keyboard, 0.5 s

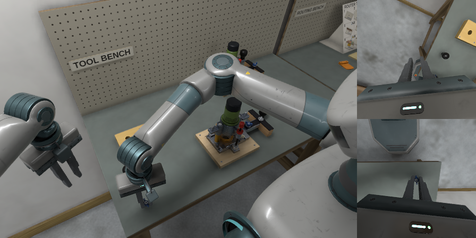R -102 717 330, 0 100 0, -94 0 -34, 14. L -303 591 345, 0 100 0, 52 0 85, 26. Base. Camera 761, 0 71 70, 100 0 0

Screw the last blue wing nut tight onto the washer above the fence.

R> d42 r99 w34 q5 x14
